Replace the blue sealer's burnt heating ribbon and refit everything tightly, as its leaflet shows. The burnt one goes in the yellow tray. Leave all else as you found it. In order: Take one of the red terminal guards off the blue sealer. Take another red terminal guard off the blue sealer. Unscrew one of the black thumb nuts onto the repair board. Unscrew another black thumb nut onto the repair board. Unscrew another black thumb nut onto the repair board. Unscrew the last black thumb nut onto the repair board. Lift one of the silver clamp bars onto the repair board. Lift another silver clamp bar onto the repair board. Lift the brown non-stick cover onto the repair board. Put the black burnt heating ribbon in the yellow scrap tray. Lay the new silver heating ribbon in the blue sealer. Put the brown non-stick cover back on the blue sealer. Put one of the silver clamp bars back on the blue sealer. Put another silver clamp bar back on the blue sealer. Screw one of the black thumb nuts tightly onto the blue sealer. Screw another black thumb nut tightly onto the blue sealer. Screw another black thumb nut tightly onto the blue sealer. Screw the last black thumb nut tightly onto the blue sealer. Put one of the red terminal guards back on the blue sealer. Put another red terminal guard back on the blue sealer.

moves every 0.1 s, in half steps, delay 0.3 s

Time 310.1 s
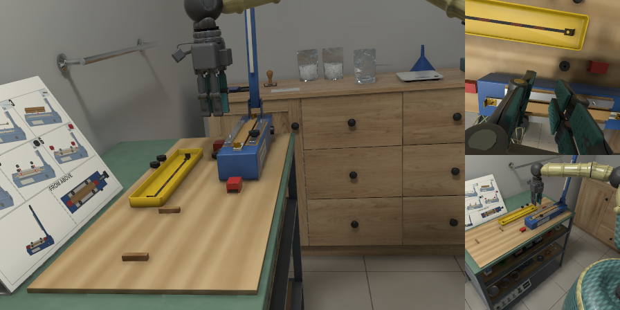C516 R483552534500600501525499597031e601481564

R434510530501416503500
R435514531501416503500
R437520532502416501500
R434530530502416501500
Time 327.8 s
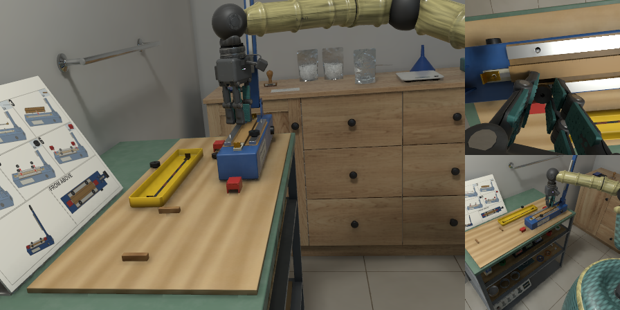C516 R498564559500600501438501421021e615509588

R500498500500604500500
R500498500500604500500
R500498500500602500500
R500498500500602500500e503484495
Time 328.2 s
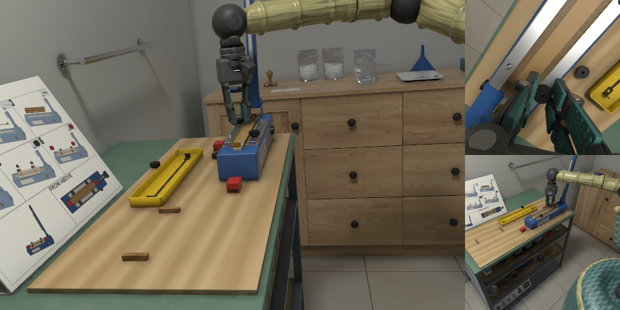C516 R498564559500600501400500498021e615503587

R500498500502602501500
R500498500502602501500
R500498500500600500500
R500498500502600501500
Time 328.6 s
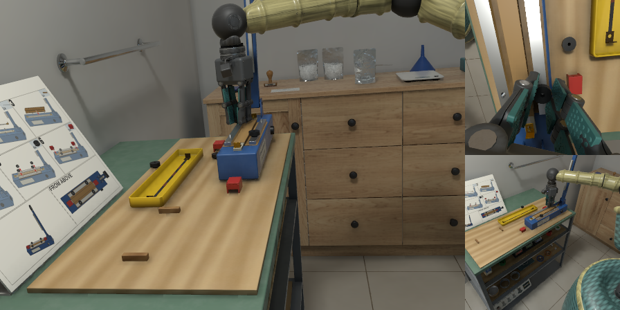C516 R498564559500600500428500569021e615499585

R500498500502602501500
R502498501500602500500
R502498501500602500500
R500498500502602501500
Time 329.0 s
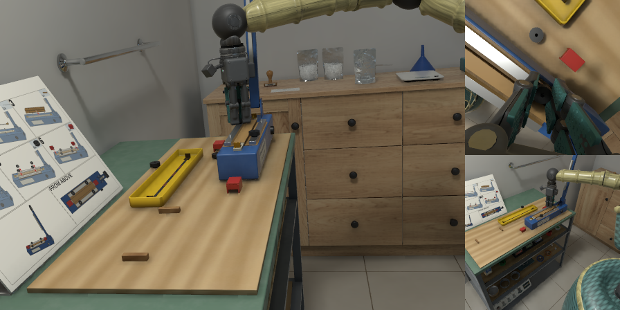C516 R498564559500600500496500600021e616494583

R500498500500604500500e499476486
R500498500500606500500
R500498500501606498500
R500498500501606498500
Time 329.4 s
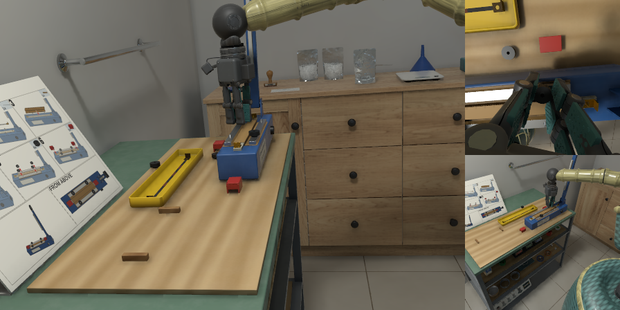C516 R498564559500600500569500573021e616488580

R500498500500606500500
R500498500501608498500
R500498500501606498500
R501498498501602498510
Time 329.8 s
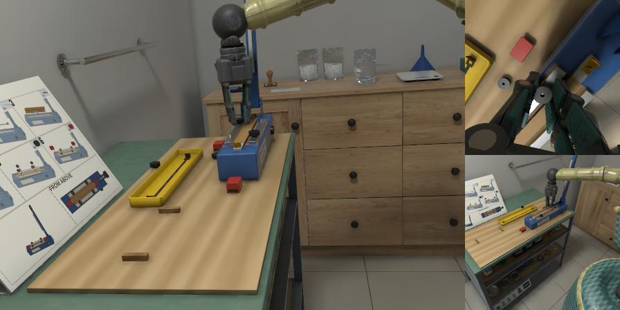C516 R498564559499600500600500500021e615482575

R500498500501576498500e495478479
R501498498501536498500
R501500498501484498500
R500500500502432501500
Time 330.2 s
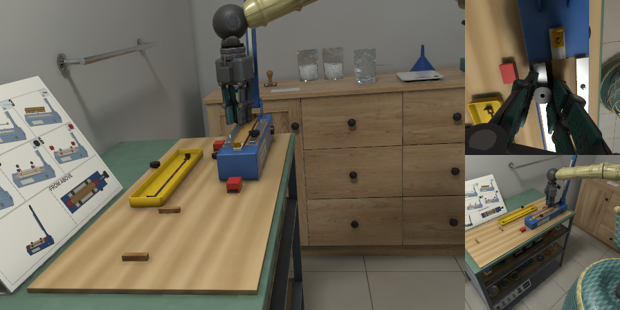C516 R498564559500600500576501435032e614475570

R500500500500404500500
R502500501500396500500
R498500499500394500500
R499500497500392500500
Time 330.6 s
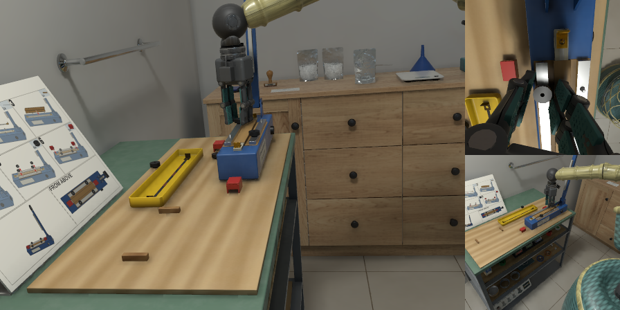C516 R498564559500600501595500469031e615479573

R501500498500394500500
R500500500500394500500
R500500500500396500500
R501500498500398500500
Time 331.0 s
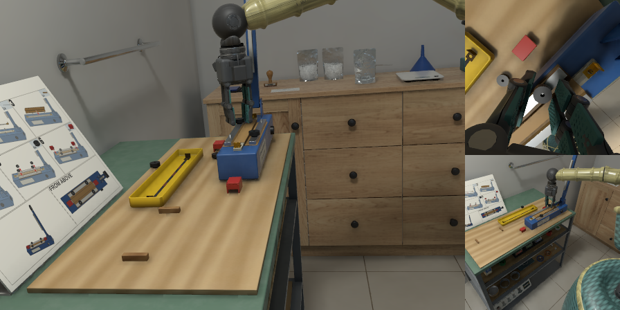C516 R498564559500600501588500548031e616486578

R501500498500398500500
R500500500500398500500
R498500499500398500500
R499500497500398500500
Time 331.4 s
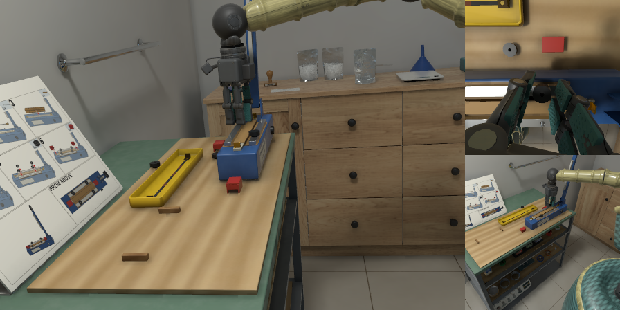C516 R498564559500600501528499596031e616492582

R501498498500400500500
R500500500500398500500
R500500500500398500500
R501500498500398500500
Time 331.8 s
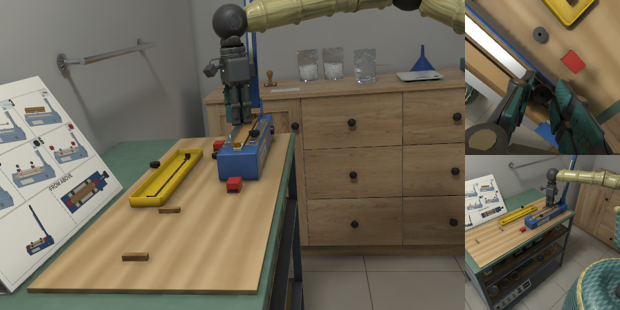C516 R498564559500600501452499588031e616498584

R499498497500398500500
R499498497500398500500
R500502500500398500500
R500500500500400500500
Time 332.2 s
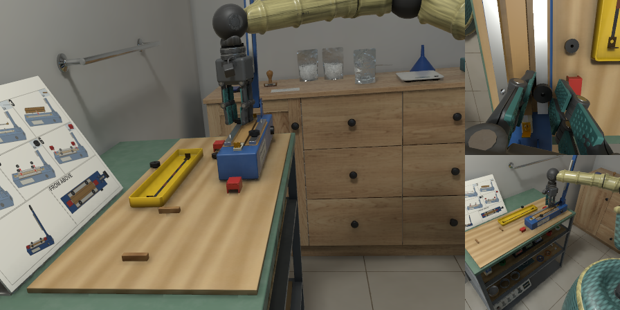C516 R498564559500600500407499538031e616501586

R500500500500400500500
R501500498502398501500
R501500498502398501500
R499498497501400498500
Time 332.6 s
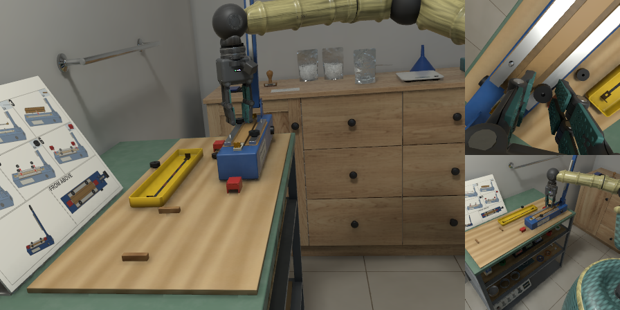C516 R498564559500600500412500453031e615506588

R498500499501404498481
R498500499500436500500
R501498498500474500500
R501498498500494500500
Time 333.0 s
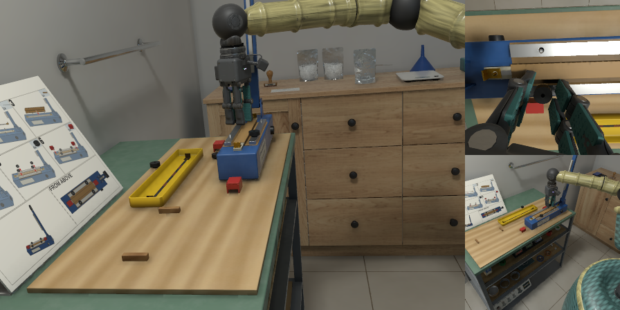C516 R498564559500600501460501408031e615509588

hold
hold
R500498500500544500500e500500500
R500498500500588500500
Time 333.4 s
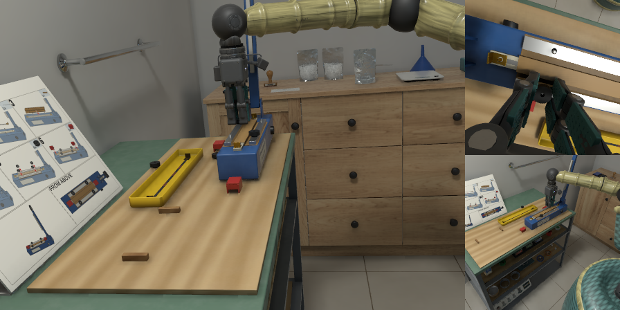C516 R498564559500600501480501402021e615510589

R500498500500600500500
R500498500500600500500
R501498498500602500500
R501498498500602500500
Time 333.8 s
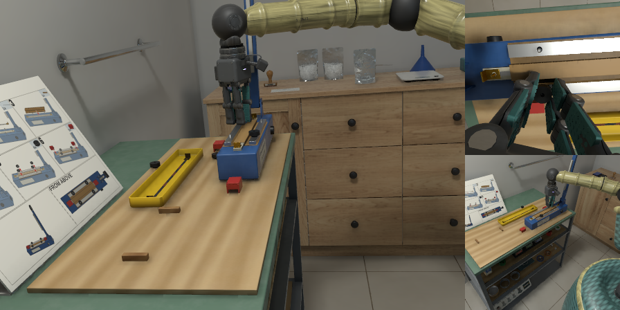C516 R498564559500600501434501425021e615508588

R501498498500602500500
R501498498500602500500
R501498498500602500500e503484495
R501498498500600500500
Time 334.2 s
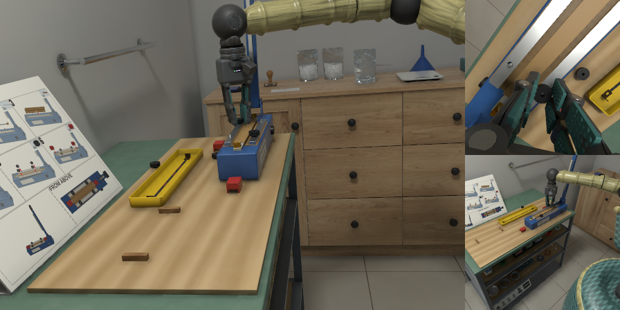C516 R498564559500600501400500493021e615504587

R501498498500602500500
R501498498500602500500
R500498500500602500500
R500498500500602500500
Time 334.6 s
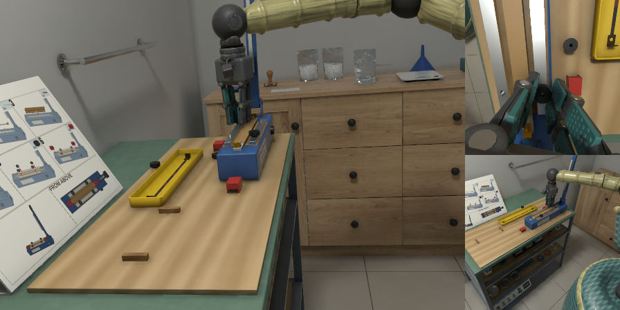C516 R498564559500600501424500565021e615500585

R500498500500600500500e502482492
R500498500500602500500
R500498500500602500500
R500498500500602500500
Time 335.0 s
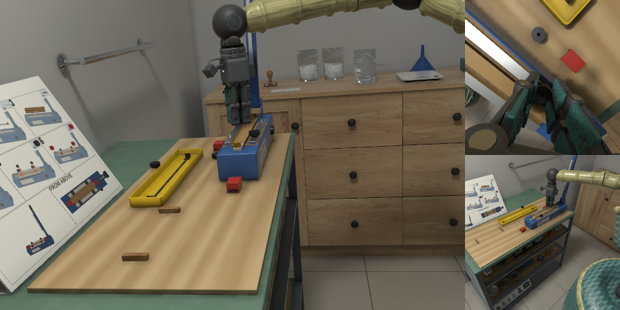C516 R498564559500600501492499600021e616495583

R500498500500604500500
R500498500500606500500
R500498500500606500500
R500498500500606500500
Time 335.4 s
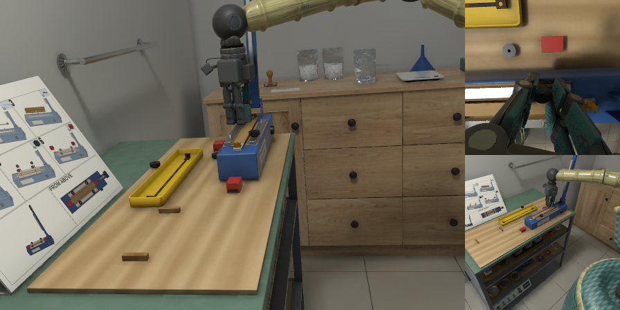C516 R498564559500600501556500583021e616491581

R500498500500608500500
R500498500500610500500
R500498500500590500500e496476482
R500498500500548500500
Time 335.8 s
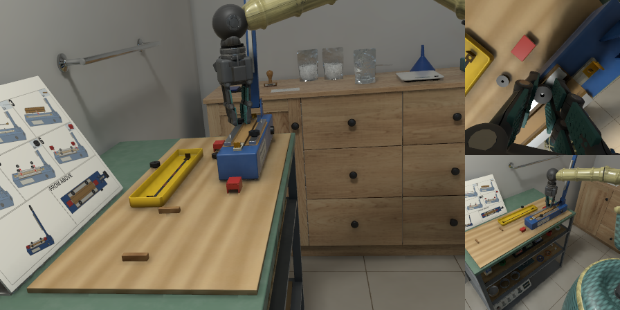C516 R498564559500600501599500517021e615484577

hold
hold
R500498500501504498510
hold
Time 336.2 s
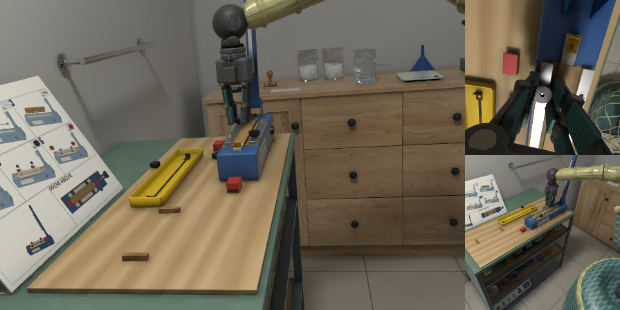C516 R498564559500600500595501468021e615479573

hold
hold
R501498498
hold
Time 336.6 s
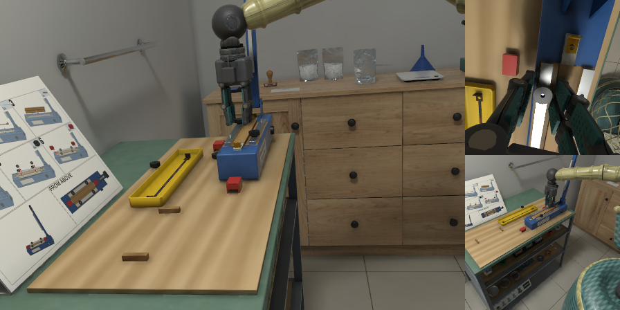C516 R498564559500600501595500468031e615479573

hold
R500480500500482500500
R497462496500458500500
R484450487500432500500
R465450472500410500500
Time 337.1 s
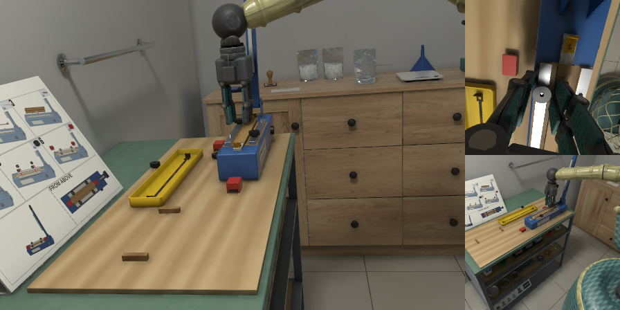C516 R498564559500600501594500467031e615479573

R446468457500400500500
R435492449500400500500
R446528457500400500500
R465556472500402500500
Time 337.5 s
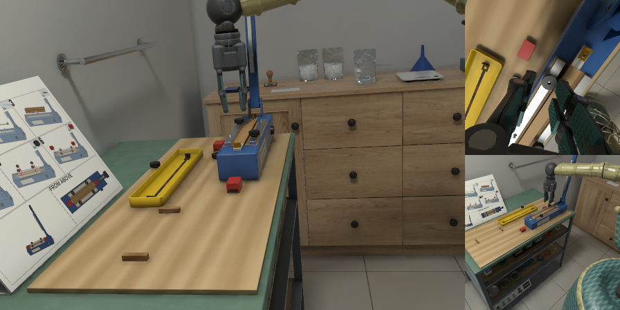C516 R494554556500600501599500515031e613480572

R483574489499408502500
R493578496499416502500
R499566497499432502500
R501548498500450500500
